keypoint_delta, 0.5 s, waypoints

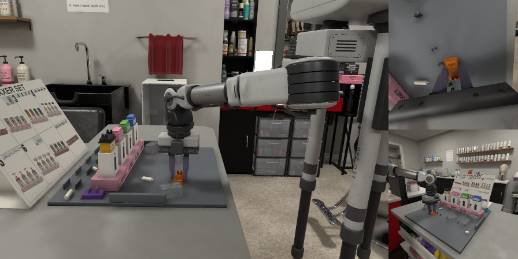R -36 352 792, 1 100 0, 100 -1 -9, 25. Base. Camera 379, 1 26 96, 100 -2 0

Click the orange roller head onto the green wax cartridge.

R497472503510501498488501500
